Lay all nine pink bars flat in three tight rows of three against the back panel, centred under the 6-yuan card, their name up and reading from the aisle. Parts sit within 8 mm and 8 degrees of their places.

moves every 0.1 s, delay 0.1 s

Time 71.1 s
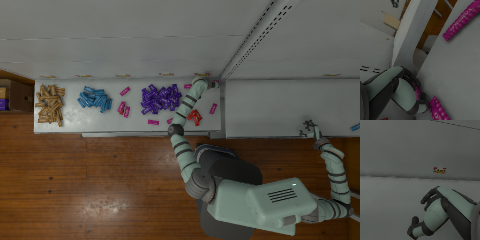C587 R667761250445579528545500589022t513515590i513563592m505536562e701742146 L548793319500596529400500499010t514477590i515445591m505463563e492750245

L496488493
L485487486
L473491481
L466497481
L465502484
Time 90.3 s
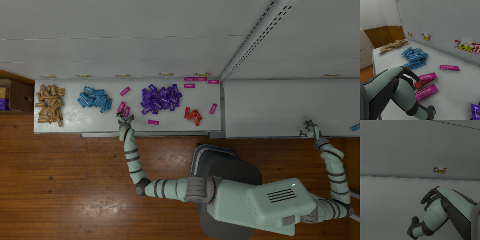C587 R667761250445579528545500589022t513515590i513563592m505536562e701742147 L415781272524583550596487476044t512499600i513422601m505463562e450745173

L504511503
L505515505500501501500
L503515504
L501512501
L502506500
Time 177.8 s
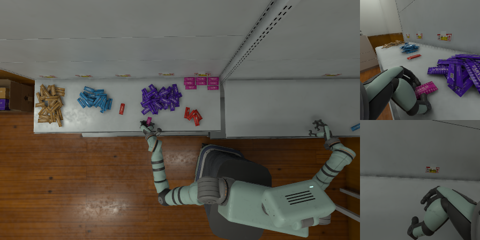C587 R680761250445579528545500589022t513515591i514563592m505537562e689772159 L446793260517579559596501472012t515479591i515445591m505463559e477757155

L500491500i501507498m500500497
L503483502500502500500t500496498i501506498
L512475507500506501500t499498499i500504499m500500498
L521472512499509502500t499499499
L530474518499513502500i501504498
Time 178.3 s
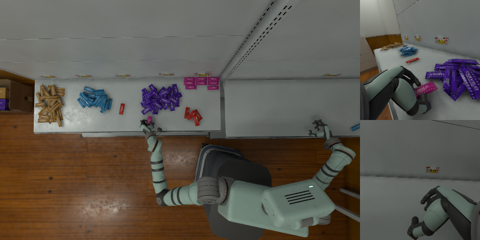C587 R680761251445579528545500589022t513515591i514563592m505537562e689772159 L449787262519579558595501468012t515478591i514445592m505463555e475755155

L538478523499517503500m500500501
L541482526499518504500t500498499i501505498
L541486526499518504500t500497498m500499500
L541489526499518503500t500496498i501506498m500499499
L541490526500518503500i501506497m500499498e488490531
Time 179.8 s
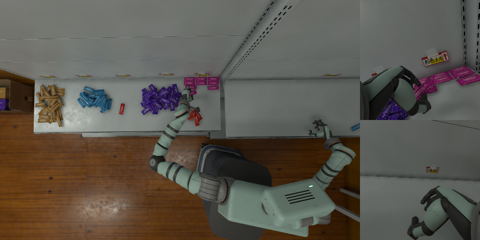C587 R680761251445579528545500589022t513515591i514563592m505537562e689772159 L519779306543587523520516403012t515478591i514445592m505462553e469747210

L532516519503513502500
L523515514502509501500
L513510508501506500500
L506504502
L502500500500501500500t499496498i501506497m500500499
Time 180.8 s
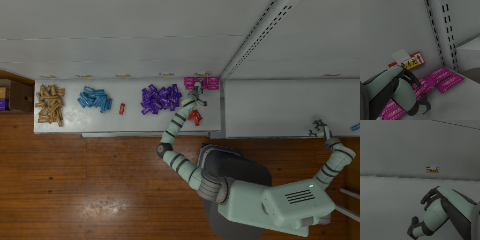C587 R680761251445579528545500589022t513515591i514563592m505537562e689772159 L532787314544588517500519402012t514478591i515445592m505463554e476750219

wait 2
L500500499
L500502499
L500506499
L499509499t500499499i500503499
L499508499i500501500
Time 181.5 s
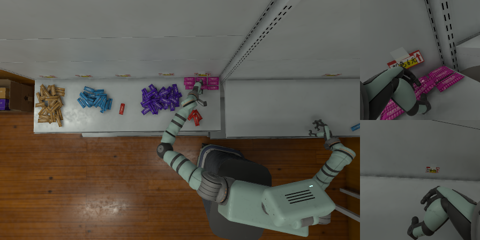C587 R680761251445579528545500589022t513515591i514563592m505537562e689772159 L532790314544588517500519402012t514478591i515445592m505463556e477751219

L499506499t500501500i500499500
L500503499t500502500i500499500
Lt500503500i500498499
L500499499t499506501i499493499m500500502
Lt499506501m500500504
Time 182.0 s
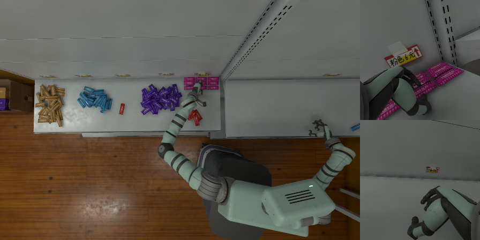C587 R680761251445579528545500589022t513515591i514563592m505537562e689772159 L532793314544588517500519402014t514480590i515444592m505463556e477752218

Lt499506500i500496500m500500505
Li500499500m500500504
Lm500500503
hold
hold
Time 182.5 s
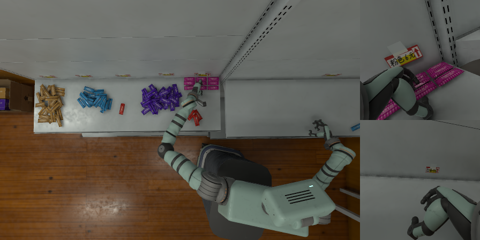C587 R680761251445579528545500589022t513515591i514563592m505537562e689772159 L532792314544588517500519402022t514485590i514438591m505464562e477752219

L500499499
L500497499
L500492498
L498486497t498504500i499496500
L492480493499500498500t499508504i499490503
L484475488497500497500t499510508i499489507
L475473482495501495500t500507506i500493506
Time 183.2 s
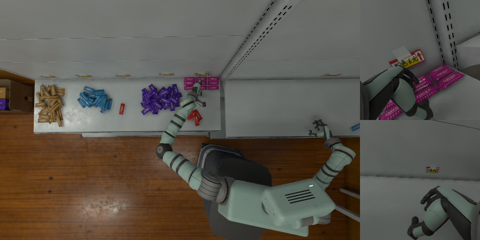C587 R680761251445579528545500589022t513515591i514563592m505537562e689772159 L530787313545588516500518402029t513490591i513433592m505464562e474749218

L468473477493501493500i500495504
L464474475493501492500t500502502e475461479
L463477474493501492500t500501501e480468476
L466482476493501492500
L472487480494501493500
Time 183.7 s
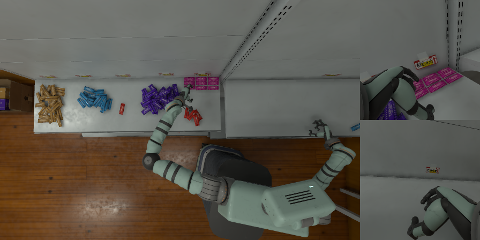C587 R680761251445579528545500589022t513515591i514563592m505537562e689772158 L513774300556583506501507400041t512498598i513424599m505464562e460729207

L482492487496500496500
L491496493498500498500
hold
hold
hold
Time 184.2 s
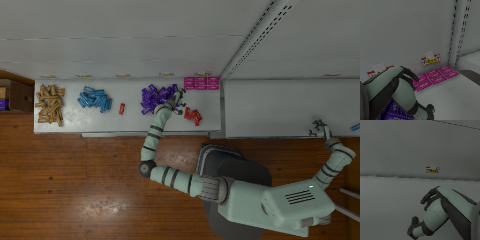C587 R680761251445579528545500589022t513515591i514563592m505537562e689772159 L505770294562579500500500400041t513497598i513424599m505464562e458726200

hold
hold
hold
hold
hold
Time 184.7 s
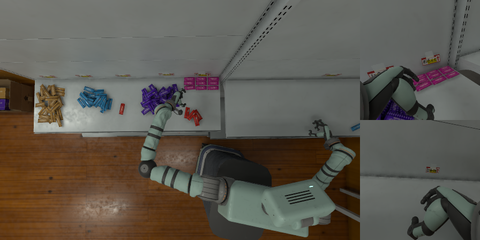C587 R680761251445579528545500589022t513515591i514563592m505537562e689772159 L505770294562579500500500400041t513497598i513424599m505464562e458726200

hold
hold
hold
hold
hold
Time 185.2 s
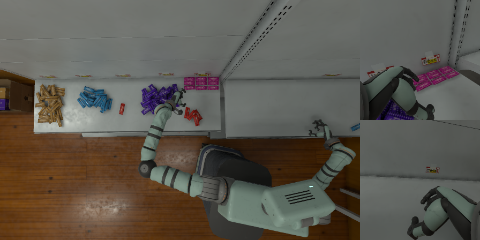C587 R680761251445579528545500589022t513515591i514563592m505537562e689772159 L505770294562579500500500400041t513497598i513424599m505464562e458726200

done
